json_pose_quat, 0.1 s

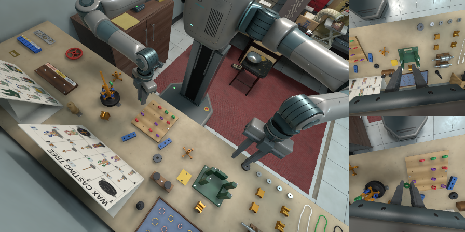R 568 -45 956, 14 -4 -99, 31 95 0, 21. L 605 455 1120, 26 0 -96, 0 100 0, 35. Base. Camera 906 287 1696, -44 -18 -88, -58 81 12
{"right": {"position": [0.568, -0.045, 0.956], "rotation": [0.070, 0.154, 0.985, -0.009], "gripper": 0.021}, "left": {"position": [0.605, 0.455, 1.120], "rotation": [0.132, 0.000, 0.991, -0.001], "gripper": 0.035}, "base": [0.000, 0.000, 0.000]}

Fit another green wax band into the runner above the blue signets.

{"right": {"position": [0.597, -0.087, 0.976], "rotation": [0.066, 0.384, 0.921, -0.026], "gripper": 0.000}}
